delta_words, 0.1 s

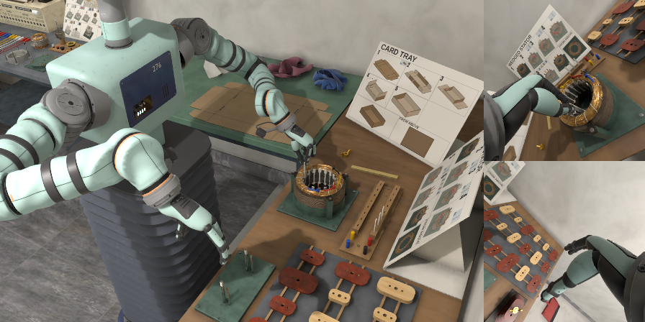R -113 600 541, 0 100 0, 85 0 -52, 81, tips 13 -10 103, 18 89 104, 3 90 105. L 126 826 1051, 8 100 -5, -89 10 46, 0, tips 13 -33 105, 14 -44 106, 5 -37 59. Base. Camera 1765, -4 61 79, 100 7 0

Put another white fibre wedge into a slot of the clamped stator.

R right 0 tipaway 0t500500500 L right 1 down 2 near 1t501496499i500504499m500500500 B500500500
